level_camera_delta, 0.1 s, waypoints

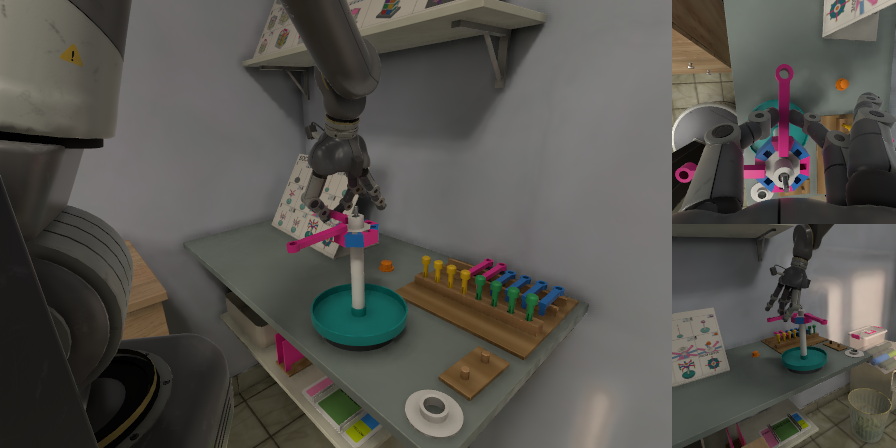R -16 209 688, -13 93 35, 83 -9 55, 7, tips 0 -17 174, 30 104 173, 0 14 176, -30 108 170. Base. Camera 444, -1 33 94, 100 4 0

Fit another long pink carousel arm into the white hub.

R500502500501501499493t500524488i500505497m500465480r500502499 B500500499
